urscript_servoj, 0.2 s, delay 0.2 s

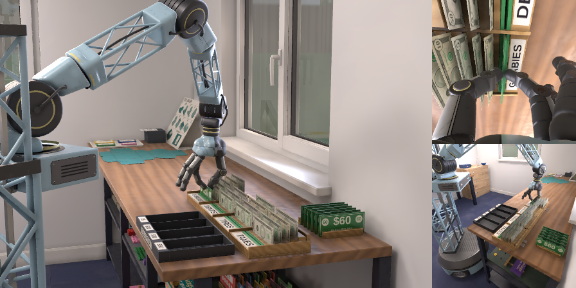R joints 23 57 34 89 -34 46 -121, 797 16 80, -2 8 -100, -81 59 6, 1, tips 0 -14 175, 30 94 176, 0 10 178, -30 95 177. Torso joints 517. Base. Camera -819 -1223 539, 79 59 -15, 60 -80 0
servoj([0.3931, 0.9928, 0.5882, 1.5573, -0.5858, 0.7979, -2.1069])
rq_move(253)
set_thumb([0.000, -0.014, 0.175])
set_index([0.030, 0.094, 0.176])
set_middle([0.000, 0.010, 0.178])
set_ring([-0.030, 0.095, 0.177])
set_torso([0.517])
set_base([0.000, 0.000, 0.0000])

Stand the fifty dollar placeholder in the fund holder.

servoj([0.3891, 0.9137, 0.5864, 1.5726, -0.5738, 0.8453, -2.0763])
rq_move(245)
set_thumb([0.000, -0.016, 0.175])
set_index([0.030, 0.104, 0.171])
set_middle([0.000, 0.014, 0.178])
set_ring([-0.030, 0.105, 0.172])
set_base([0.000, 0.000, -0.0001])
